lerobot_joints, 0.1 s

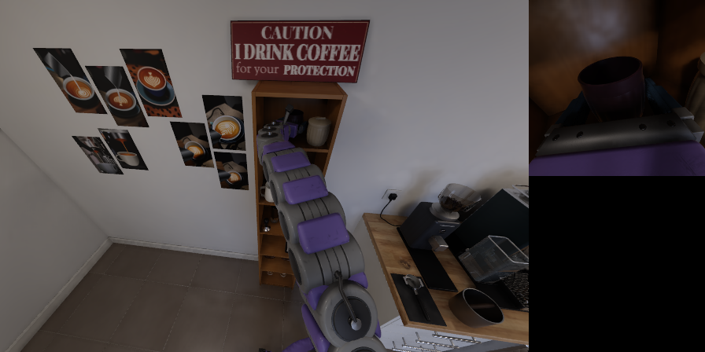R joints -15 15 -3 14 -88 14 -80, 846 97 664, 92 -37 -12, -37 -93 -1, 94. Torso joints 331. Base. Head 6 39. Camera 61 152 981, 77 8 -63, 10 -99 0
{"j1.pos": -15.4, "j2.pos": 14.8, "j3.pos": -3.4, "j4.pos": 14.2, "j5.pos": -88.0, "j6.pos": 13.6, "j7.pos": -79.9, "grip.pos": 100, "t1.pos": 331.5, "forward.pos": 0.0, "left.pos": 0.0, "turn_left.pos": 0.0, "pan.pos": 5.8, "tilt.pos": 39.0}

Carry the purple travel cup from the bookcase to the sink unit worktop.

{"j1.pos": -15.4, "j2.pos": 14.8, "j3.pos": -3.4, "j4.pos": 14.1, "j5.pos": -88.0, "j6.pos": 13.5, "j7.pos": -80.0, "grip.pos": 100, "t1.pos": 331.5, "forward.pos": 0.0, "left.pos": -0.1, "turn_left.pos": 0.0, "pan.pos": 5.8, "tilt.pos": 39.0}
